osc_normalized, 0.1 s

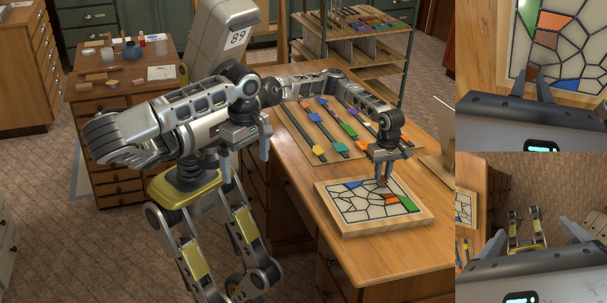R 318 -126 352, 0 0 -100, 0 -100 0, 110. L 373 435 57, 0 1 -100, -53 -85 -1, 23. Base. Camera 925 -707 931, -64 55 -54, 68 73 -5

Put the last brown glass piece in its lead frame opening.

[0.000, 0.000, 0.000, 0.000, 0.000, 0.000, -1.00, -0.003, -0.001, -0.009, 0.000, 0.000, 0.000, 0.66, 0.000, 0.000, 0.000]
